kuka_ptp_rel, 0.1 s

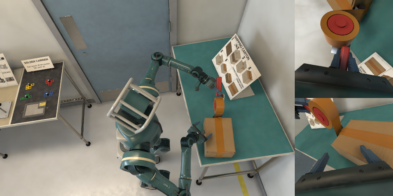R joints 52 25 -73 122 -160 60 54, 431 78 126, 58 64 -51, 67 -72 -14, 99. L joints 62 81 -63 111 -82 29 -136, 535 303 217, 73 -50 -46, -1 67 -75, 22. Torso joints 374. Base. Camera 246 -497 1468, -13 51 -85, 99 8 -11

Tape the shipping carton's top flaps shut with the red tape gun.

R: GRIP(99.1)
L: PTP_REL {A1 1.52, A2 -0.78, A3 -0.06, A4 0.74, A5 -5.03, A6 2.46, A7 4.08}
L: GRIP(1.4)
